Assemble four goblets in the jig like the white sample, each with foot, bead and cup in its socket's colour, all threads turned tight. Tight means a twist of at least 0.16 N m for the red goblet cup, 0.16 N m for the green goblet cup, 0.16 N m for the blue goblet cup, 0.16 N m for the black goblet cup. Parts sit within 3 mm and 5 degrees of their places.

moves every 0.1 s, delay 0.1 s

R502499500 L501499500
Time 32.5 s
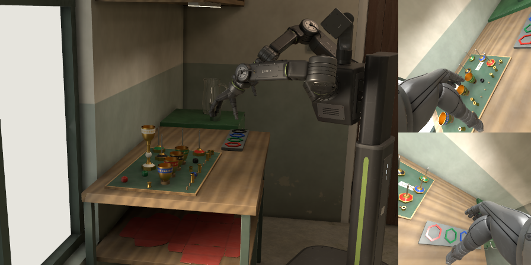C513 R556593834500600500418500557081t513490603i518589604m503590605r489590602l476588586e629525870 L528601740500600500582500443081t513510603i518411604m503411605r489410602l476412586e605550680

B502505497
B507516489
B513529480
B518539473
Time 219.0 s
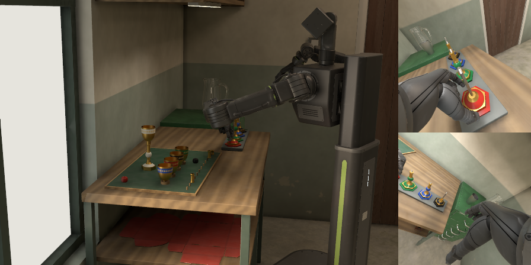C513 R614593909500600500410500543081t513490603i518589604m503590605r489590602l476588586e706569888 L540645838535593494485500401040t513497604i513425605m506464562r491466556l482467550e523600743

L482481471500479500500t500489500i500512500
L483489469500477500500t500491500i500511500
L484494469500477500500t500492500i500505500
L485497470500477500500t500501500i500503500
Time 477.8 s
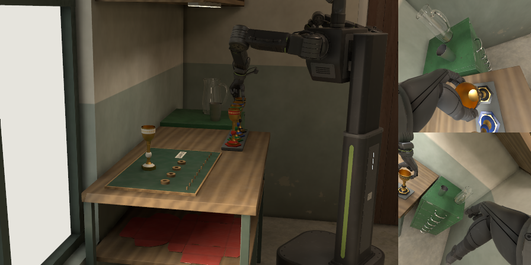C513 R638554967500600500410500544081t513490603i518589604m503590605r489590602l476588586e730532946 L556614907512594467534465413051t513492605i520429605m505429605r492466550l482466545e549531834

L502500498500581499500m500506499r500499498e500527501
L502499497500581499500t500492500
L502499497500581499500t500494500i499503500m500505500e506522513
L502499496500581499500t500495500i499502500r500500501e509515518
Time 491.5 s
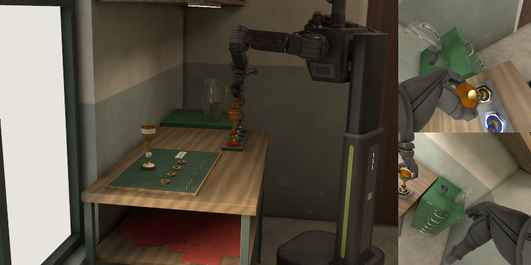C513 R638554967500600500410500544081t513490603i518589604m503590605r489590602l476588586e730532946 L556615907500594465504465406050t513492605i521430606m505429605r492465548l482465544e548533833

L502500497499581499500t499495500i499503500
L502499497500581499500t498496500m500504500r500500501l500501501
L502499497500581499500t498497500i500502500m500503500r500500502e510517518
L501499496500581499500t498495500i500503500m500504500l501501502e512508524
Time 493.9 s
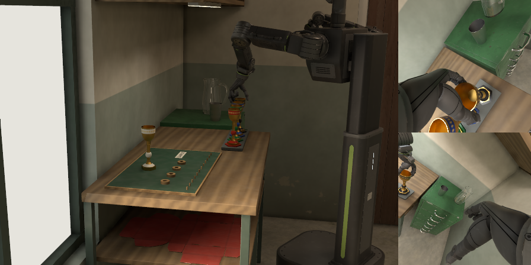C513 R638554967500600500410500544081t513490603i518589604m503590605r489590602l476588586e730532946 L556615908533594489589465469065t513500605i520422605m505422605r492466555l482467550e552527839

L501500496500423500500i500505500e511508520
L501500496499444500500t500496500i500505500m500505500e509505515
L501500497499468500500t500496500e506504510
Lt500493500i500503500
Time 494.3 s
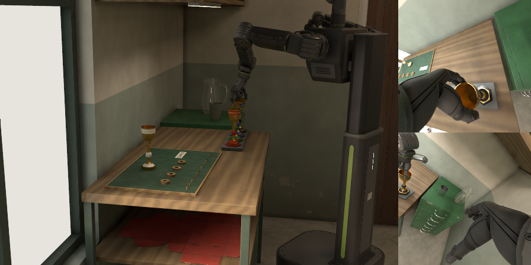C513 R638554967500600500410500544081t513490603i518589604m503590605r489590602l476588586e730532946 L556615908530594517583466545055t513495605i520428605m505427605r492466555l482467550e555528845

Lt501484499i499507500m500507499r500500498l500500498
Lt501479498i499510500m500510498l501500498
Lt501484498i499509499r500500497
L501499499500513500500t501487498l501499498
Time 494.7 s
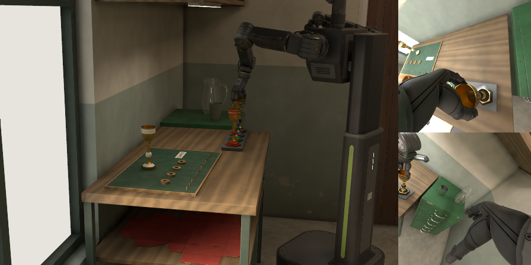C513 R638554967500600500410500543081t513490603i518589604m503590605r489590602l476588586e730532946 L556615908528594519577466554049t513491605i520430605m505428605r492466554l482467548e556529846

L500500500500536500500t501490499i499507499m500508499r500500498
L500499500500558499500t500493500i499505500m500506500r500500498l500500498e492495486
L500499500500572499500t498495500i500504500m500504500r500500498l500500498
L501499500500578499500t498496500i500503500r500500498e490495482
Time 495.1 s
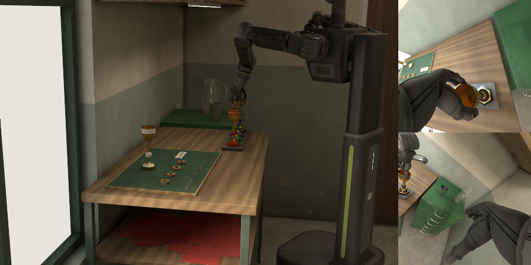C513 R638554967500600500410500543081t513490603i518589604m503590605r489590602l476588586e730532946 L556615908532594510589466530050t514492604i520430605m505429605r492466551l483466546e555528844

L501499500501580500500t498496500m501503499r499499499
L502499500501581500500m501504499
L502499500501581500500t498494499l500500501e489509481
L502500500500581499500t498491499i500505500m500505499r500499500
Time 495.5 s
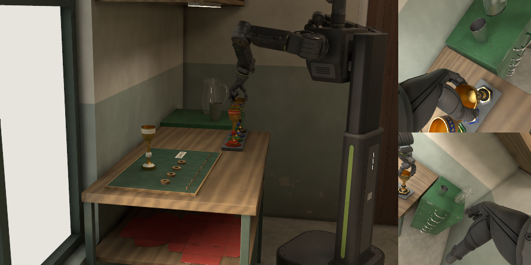C513 R638554967500600500410500543081t513490603i518589604m503590605r489590602l476588586e730532946 L556615907529594482581466452051t514493605i520430605m505429605r491466550l482466545e551527838

L502499499500580499500r500499499l500499499
L502499499501580499500t499493500m500505500e494520491
L502499498501580499500t499495500i499503500m500504500
L502499498501580499500t499496500l500500501
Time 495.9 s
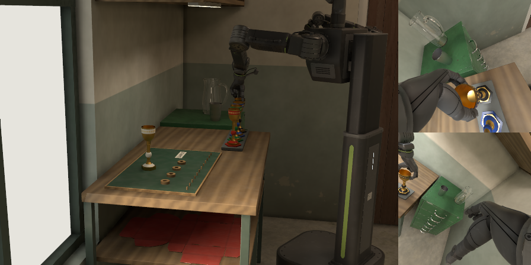C513 R638554967500600500410500543081t513490603i518589604m503590605r489590602l476588586e730532946 L556615907508594466524465410050t513492604i521430605m505429605r491465549l482466545e549532834

L502499497500581499500t499497500i499502500m500503500r500500501
L502499497500581499500t499496500m501504500r500501502l501501502e506524513
L502500497500581499500t499494500i500503500
L501500497500581499500t499492500i500504500m500505500r500499500l501500500
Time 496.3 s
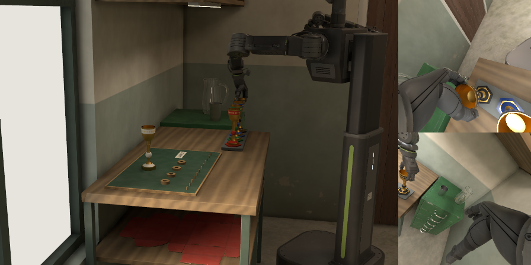C513 R638554967500600500410500544081t513490603i518589604m503590605r489590602l476588586e730532946 L556615907477594474438465430051t513493605i520430605m505429605r491465550l482466545e549540834

L501500497500581499500m500506499r500499499l500500499e514501525
L501499497500568500500t499496500i500502500m500503500r500500499e513490526
L500499498500546500500t500501500i500499500m500499500r500501500l500500501
L500499499500511501500t500501500i500498500r500501501l500500501
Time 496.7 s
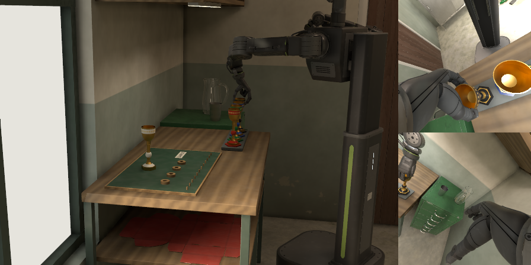C513 R638554967500600500410500544081t513490603i518589604m503590605r489590602l476588586e730532946 L556615907466594501406466502050t513493605i520431605m505429605r492465550l482466545e552542840

L499499500500473501500t500502500i500498500m500498500e498494498
L500499500500444501500t500502500i500498500m500497500
Re498499501 L500499500500428500500t500503500i500497500m500497500e492487486
L499499500501421500500t500505500i499493500m500495500r500500502l500500501
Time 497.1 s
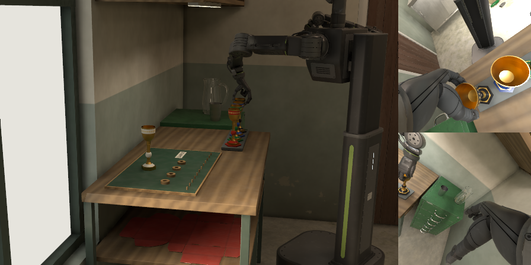C513 R638554967500600500410500543081t513490603i518589604m503590605r489590602l476588586e730532946 L556615908465594498407465494055t513495605i521428605m505426606r492466551l482466546e552539841

L499499501501419499500i499495500m500497500r500501502l501501502e495476488
L499499500501419499500r500501502l501501502e497475491
L499499500501419499500r500500502l501501502e498480493
L499499499501420500500r500500502e498487493
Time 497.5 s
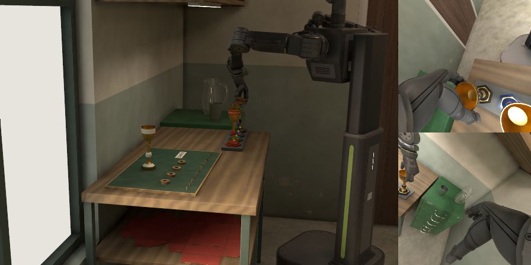C513 R638554967500600500410500543081t513490603i518589604m503590605r489590602l476588586e730532946 L555615907479593471445464425065t513499605i520422605m505422606r492467553l482467548e550533837

L498499499501419500500l500500501e498496495
L498499499502419500500r500500501l500500501
L498499499502419500500r500500501
L498499499502419501500
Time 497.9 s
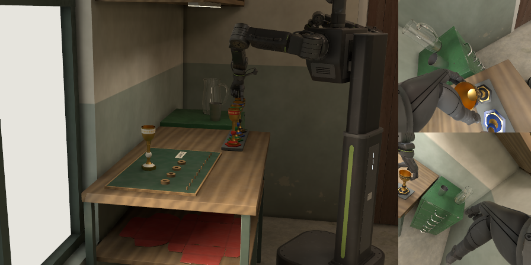C513 R638554967500600500410500543081t513490603i518589604m503590605r489590602l476588586e730532946 L556615907508593465523464409065t513500605i520422605m505422606r492466555l482467549e550529835

L498499498501419501500
L499499497500419501500
L499499497500418501500e511501520
L500499496500418501500t499496500i500505500m500505500
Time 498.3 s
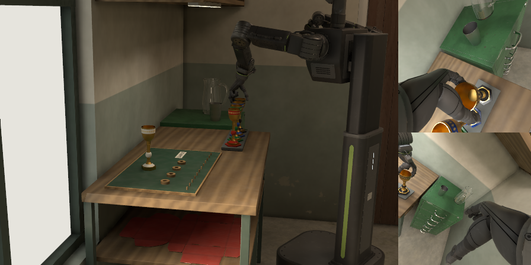C513 R638554967500600500410500544081t513490603i518589604m503590605r489590602l476588586e730532946 L556615907531594485585465460065t513500605i520422605m505422606r492467555l482467550e552527839

L501500496500418501500e512506521
L501500496500432500500t500496500i500505500m500505500e510507518
L501500497499456500500t500496500i500504500m500504500
Lt500496500
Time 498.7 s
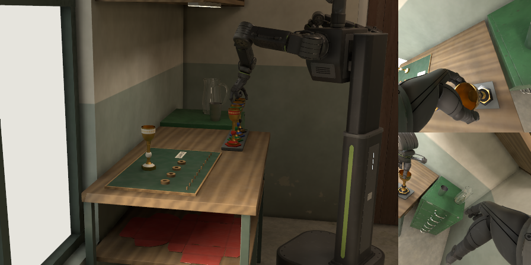C513 R638554967500600500410500544081t513490603i518589604m503590605r489590602l476588586e730532946 L556615908531594515586466539057t512496605i520427605m505427606r492467555l482467550e555528844

Lt500499500i501500500m500500499
L501499498500498500500t501490500i500504500m500505499r500500499l500500499
Lt502480498i499510499m500511498r500500498l500500498
Lt502474496i499513499m500514497r500500497l501500498
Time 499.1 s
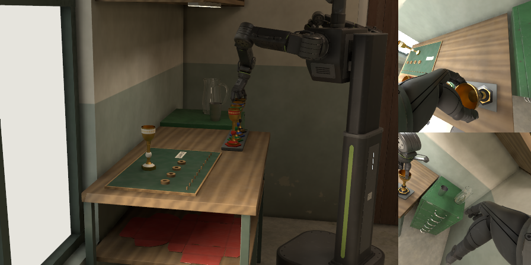C513 R638554967500600500410500543081t513490603i518589604m503590605r489590602l476588586e730532946 L556615908528594519577466554053t512493605i520428605m505428605r492467555l482467550e556529846

Lt501479497i499512499m500513498l501500498
Lt501482497i499511499m499512498r500500498l501500498
Lt501488499i499509500m499510499r500500498l500500498
Lt501491499i500507499m499508499r500500498l500500498
L501498499t500494500i500505500m500506500r500500498l500500498
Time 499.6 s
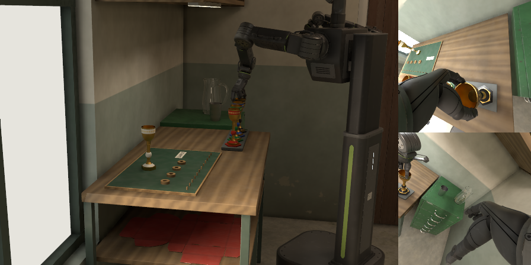C513 R638554967500600500410500543081t513490603i518589604m503590605r489590602l476588586e730532946 L556615908527594519577466554050t513491605i520429605m505429605r492467551l483467546e556529846

Lt500495500r500499498l500499498
Lt500495500i500504500m500505500l500499499
Lt500494500m500506499l500499500
Lt500491500i499505500r499499499l500499500
Lt500490500i499506500m500507499l500499499
L501499499501504500500t500489499
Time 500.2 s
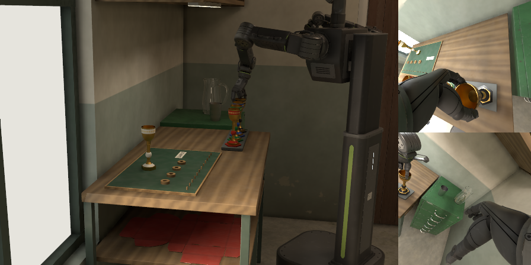C513 R638554967500600500410500543081t513490603i518589604m503590605r489590602l476588586e730532946 L556615908528594519577466554051t513493605i520430605m505429605r492465548l482466544e556529846

L500499499501524500500t500488499i500507500m500508499r500499499
L500499500500548500500e494497490
L500499500500567500500r500499499
L501499501500576499500t500490499e490497483
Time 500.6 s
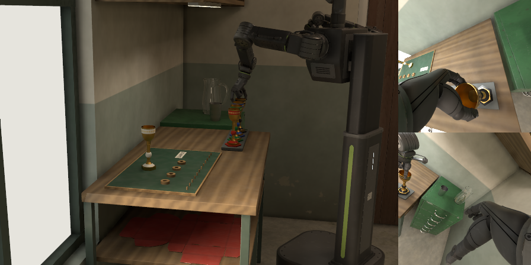C513 R638554967500600500410500543081t513490603i518589604m503590605r489590602l476588586e730532946 L556615908532594510589466530051t513492605i520429606m505429605r491464548l482465543e555528845

L501499500500579499500i500506499m500507499
L502499500500580499500t499491499e489502481
L502499500500581499500
L502499499501581499500t499493500i499505500m500506499e490509483
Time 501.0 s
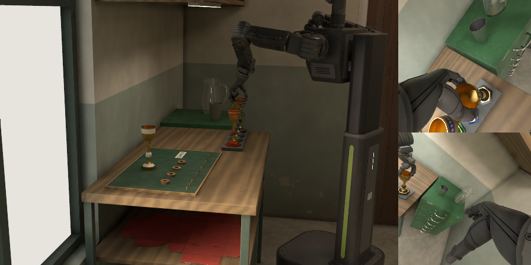C513 R638554967500600500410500543081t513490603i518589604m503590605r489590602l476588586e730532946 L556615908529594482581466452051t513493604i520429605m505429605r491464547l482465543e552527839

L502499499501580499500t499494500i500504500m500505499
L502499499501580499500t498494500r500500501l500500501
L502499499500580499500t498493500
L502499498500580499500t499491499i500505500m500506499e496528497
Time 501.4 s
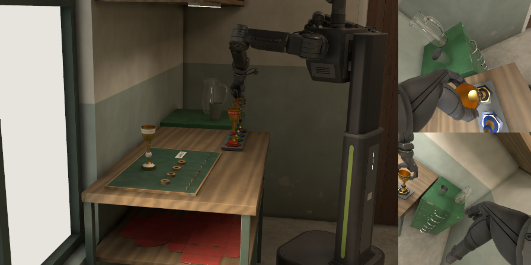C513 R638554967500600500410500544081t513490603i518589604m503590605r489590602l476588586e730532946 L556615907504594465514465407052t513493605i520429605m506429605r491464548l482465544e549531834

L502499497500580499500t499489499i499506500m500507499
L502499497501580499500r500500499l500500499e504523510
L502499497500581499500
L502499497500581500500t499492500i500506500m500506500
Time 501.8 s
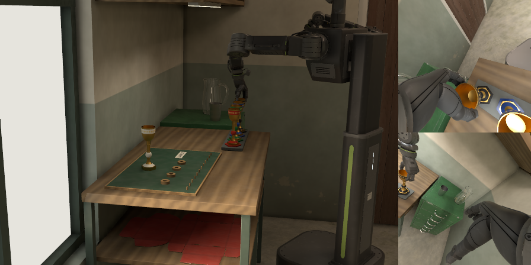C513 R638554967500600500410500544081t513490603i518589604m503590605r489590602l476588586e730532946 L556615907477594474438465430051t513492604i520429605m506429605r491464548l481465544e548539834

L502499496500581500500i500505500e512509524
L501499496500577500500t499495500i500504500m500504500e514494527
L500499497500558500500t500498500i500501500m500501500e512488523
L500499498500531500500t500500499i500499500m500499500
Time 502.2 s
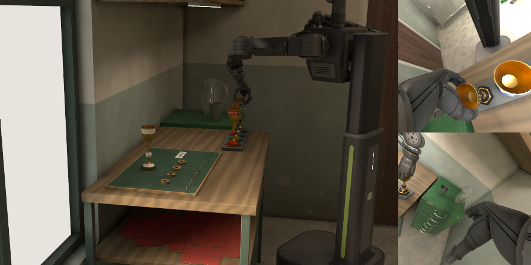C513 R638554967500600500410500544081t513490603i518589604m503590605r489590602l476588586e730532946 L556615907466594497406466492051t513493605i520430605m506429606r491464547l481465543e551542839

L500499499500493500500t500501500i500499500m500499500
L500499499500461500500t500502500i500498500m500498500
L500499500500439500500t500502500i500497500m500498499e492491487
L500499500500429500500t500505500i500494500m500495500r500500501l500500501
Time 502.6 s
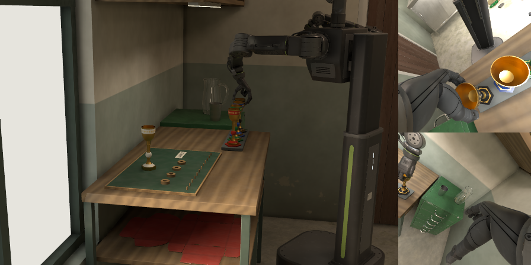C513 R638554967500600500410500543081t513490603i518589604m503590605r489590602l476588586e730532946 L556615907466594498406465496056t513495604i520427605m506427606r491464547l481465543e552540841

L500499501500426500500r500501504l501502502e494482488
L500499501501425500500t500503500m500497500r500501503l501501504
L499499501501425500500r500501505
L499499500501425500500r500501504l500500502e499480494
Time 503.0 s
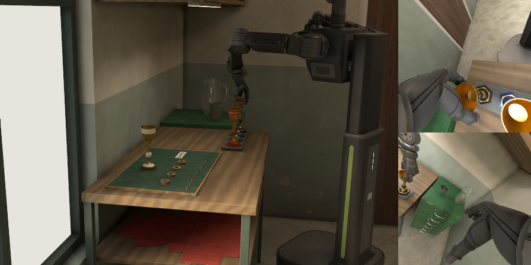C513 R638554967500600500410500543081t513490603i518589604m503590605r489590602l476588586e730532946 L556615907476593473438464430065t513499604i520422605m506422605r492465551l482467546e550535837

L499499499501425499500r500501504l500500501e499486495
L499499499502425499500r500500502l500500501e499492496
L498499499502425500500l500500501e499497497
L498499499501425500500t500497500i500503500m500503500l501501502
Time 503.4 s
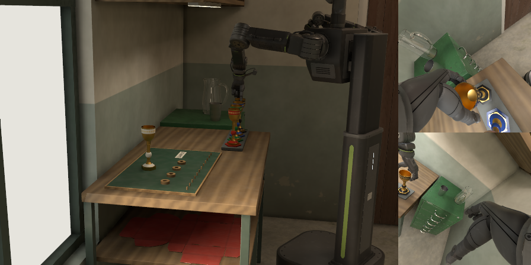C513 R638554967500600500410500543081t513490603i518589604m503590605r489590602l476588586e730532946 L556615907503594465509465407065t513499604i520422605m506422605r492466555l482467548e550529835

L498499499501425500500t500495500i500505500m500505500
L498499499501428501500t500495500i500505500m500505500
L499499499501447501500t500495500i500505500m500505500l500500501
Lt500496500i500502500m500502500
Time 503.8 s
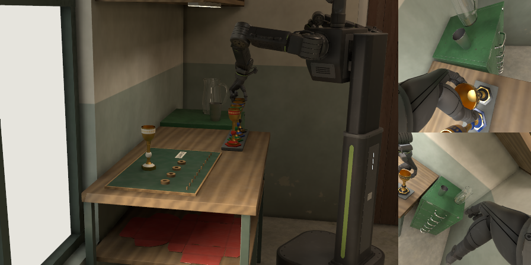C513 R638554967500600500410500543081t513490603i518589604m503590605r489590602l476588586e730532946 L556615907527594478573465442056t513495604i520427605m506426605r492466555l482468550e550528837

Lt500486499i499505500m499506499r500500498l500499499
Lt501477497i499510499m499511498l501500498
L500499498500499500500t501478497i499511499m500512498r500500497l501500498
Lt501481497i499512499m500513498l501500498
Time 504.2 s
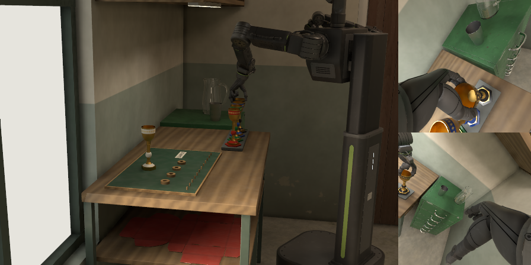C513 R638554967500600500410500543081t513490603i518589604m503590605r489590602l476588586e730532946 L556615908530594484583466455049t513490604i520429605m505427605r492466554l483467548e551528838

Lt501487499i499509500m500510499r500500498l500500498
L501500499500511500500t500493500i499505500m500507500r500500498l500500498
L501500499500531500500t500495500i500504500m500506500r500500498l500500498
L502500499500550500500t500496500i500503500m500505500r500500498
L502499499500561500500t499494500i500504500r500499499l500499499
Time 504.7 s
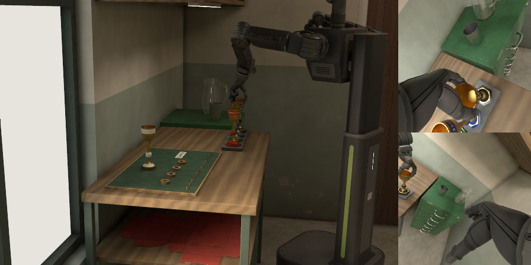C513 R638554967500600500410500543081t513490603i518589604m503590605r489590602l476588586e730532946 L556615908528594481578466447051t513492605i520429605m505428605r492466551l482467546e551528838

L502499498500565500500t499492499m500506499e494512491
L502500498500567499500t499490499i499505500m500507499r500499499l500499499
L502500498500567499500t499483498i499509499m500510498
L502499498500568499500t500474495i499514498m500514497
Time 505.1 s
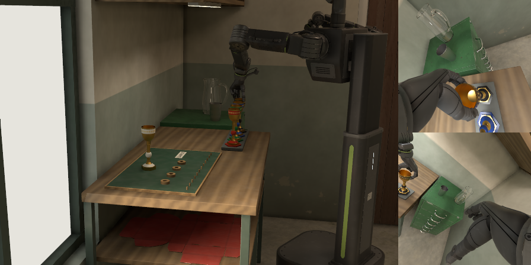C513 R638554967500600500410500543081t513490603i518589604m503590605r489590602l476588586e730532946 L556615907512594468535466413051t513492605i520429605m505428605r492465550l482466545e549531834

L502499497500568500500r499499499l500499499e499521501
L502499497500568500500t500477496i499511499
L501499497500564500500t500480497m501512498r500499499
L501499497500559499500t499482498i499509500m501510499r500499499
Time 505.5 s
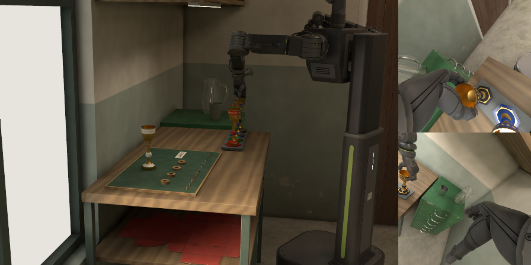C513 R638554967500600500410500544081t513490603i518589604m503590605r489590602l476588586e730532946 L556615907485594469460465415049t513490604i520430605m505429605r491464548l482465543e548538833

L501499497500550499500t498484498i499508500m501509499e506511513
L501500497500542500500t495486498
L501500497500530500500t493486498
L501500498499518501500t492485498
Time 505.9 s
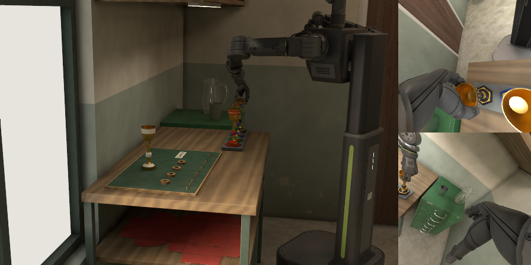C513 R638554967500600500410500543081t513490603i518589604m503590605r489590602l476588586e730532946 L556615907471594483419466451049t517491605i519429605m504429605r491464547l482465543e549542835

L500499498499509500500t489483497i500510499m502510498
Lt493484497i500507499m501510498
L499500500t495487499i500503500m501508499r500500499
Lt495490499i500501500m501507499
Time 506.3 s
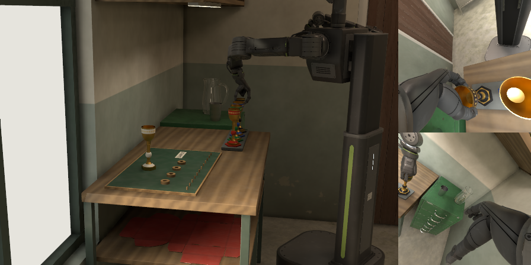C513 R638554967500600500410500543081t513490603i518589604m503590605r489590602l476588586e730532946 L556615907469594487413466465046t513489604i520434605m505429605r491464547l482465543e550543837

Lt496494500i500501500m500505500
L500500499500499501500t499497500i500501500m500502500
L500500499500497501500t500499500i500500499m500499500r500500501
L500500499500496501500t500500499i500499500m500499500
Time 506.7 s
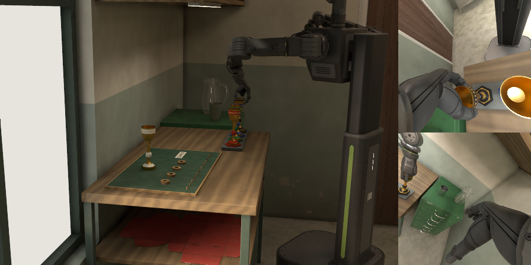C513 R638554967500600500410500543081t513490603i518589604m503590605r489590602l476588586e730532946 L556615907468594487413466465047t513491605i520433605m505428605r492464547l482465543e550543837

L500500499500495500500t500501500i500498500m500498500
L500500499500492500500t500502500i500497500m500498500
L500500499500489500500t500506500i500493500m500494500r500500501l500501501
L500500499500486500500t499510500i500488500m500490500l500500502
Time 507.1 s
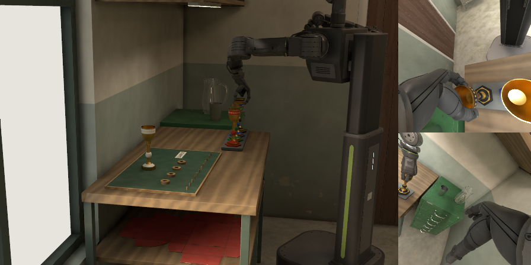C513 R638554967500600500410500543081t513490603i518589604m503590605r489590602l476588586e730532946 L556615907469594485416466459053t514493604i520431605m506426605r492464548l482465543e550543836

L499500499500485500500m500493500r500503503l500501504
L499500499500484500500m500499500r500501503l500501502
L500500499500485500500t500501500l500501502
L500499498501489500500r500500502
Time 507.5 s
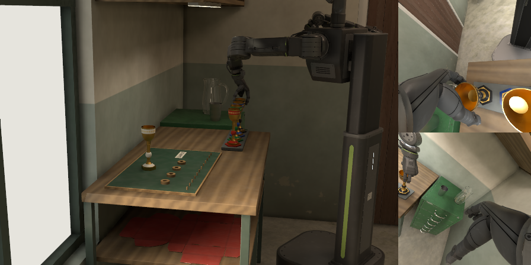C513 R638554967500600500410500543081t513490603i518589604m503590605r489590602l476588586e730532946 L556615907472594480424465446071t512502604i520420605m506419605r492466551l481466546e549542835

Ll500500501
L500499498r500500502l501500501
Lr500500502l501500501
Ll500500501
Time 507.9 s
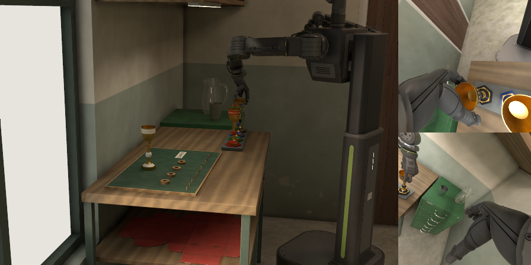C513 R638554967500600500410500543081t513490603i518589604m503590605r489590602l476588586e730532946 L556615907473594478428466440070t513502604i520419605m506420605r492466553l482467548e549542834

Lr500500502l500500501
Lt500494500i500506500m500505500r500501502l500501502
Lt500488500i500512500m500511500
Lt500489500i500511500m500511500
Lt500491500i500504500m500504499r500500499l501500500
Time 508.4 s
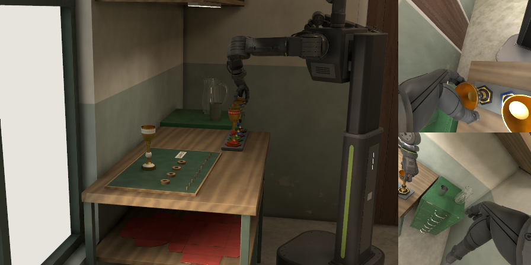C513 R638554967500600500410500543081t513490603i518589604m503590605r489590602l476588586e730532946 L556615907473594478428466440054t513494605i520428605m506427606r492467556l482467550e549542834

Lt501479498i499509500m499509498r500500498l501500498
Lt502466493i498516499m499515497r500500497
Lt502466492i498518498m500516497l501500498
Lt502469492i498520497m500518496r500500497l501500498
Lt501473493i499518497m500517496
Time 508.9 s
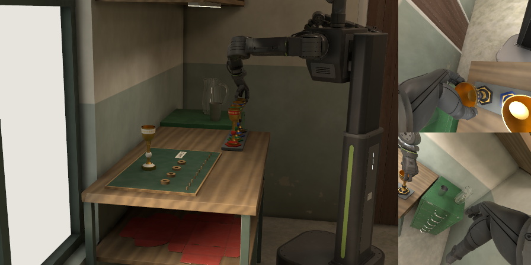C513 R638554967500600500410500543081t513490603i518589604m503590605r489590602l476588586e730532946 L556615907474594479428466440048t513489605i520429605m505428605r492467553l483467548e549542834

Lt501477495i499515498m500514497r500500498l500500498
Lt500481497i499512499m501512498r500500498l500500498
Lt500485498i499510499m501509499r500500498
Lt499488499i499508500m501508500r500500498l500499498
Lt499490499i499507500m500507500r500499498
L500500498i499508500m500507499
Lt499486498i499509499m500509498l500499499
